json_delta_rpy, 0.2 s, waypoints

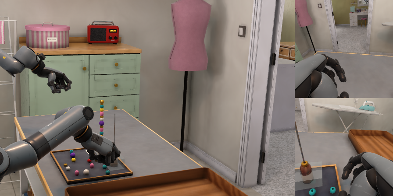R 556 -173 69, 19 39 -90, 83 -55 -6, 12, tips 17 27 108, 26 66 109, 6 44 75, -13 40 66. L 530 294 213, 26 -42 -87, -86 -51 -1, 10, tips 17 -28 107, 26 -64 109, 6 -44 75, -13 -40 66. Base. Camera 78 -1494 640, 42 88 -23, 90 -43 4

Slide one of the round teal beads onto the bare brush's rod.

{"right": {"position": {"x": 10.2, "y": 4.8, "z": -27.3}, "rotation": {"roll": -0.3, "pitch": -0.7, "yaw": -1.2}, "thumb": {"thumb_x": 0.1, "thumb_y": 0.0, "thumb_z": 0.1}, "index": {"index_x": -0.1, "index_y": 0.2, "index_z": -0.2}, "middle": {"middle_x": 0.0, "middle_y": 0.7, "middle_z": -0.5}, "ring": {"ring_x": 0.1, "ring_y": 0.0, "ring_z": 0.3}}, "left": {"position": {"x": 0.1, "y": 0.1, "z": 0.0}, "rotation": {"roll": 0.0, "pitch": 0.0, "yaw": 0.1}, "thumb": {"thumb_x": 0.1, "thumb_y": 0.2, "thumb_z": 0.0}, "index": {"index_x": -0.6, "index_y": -0.1, "index_z": -0.1}, "middle": {"middle_x": 0.0, "middle_y": 0.0, "middle_z": -0.2}, "ring": {"ring_x": -0.1, "ring_y": 0.2, "ring_z": -0.5}}}
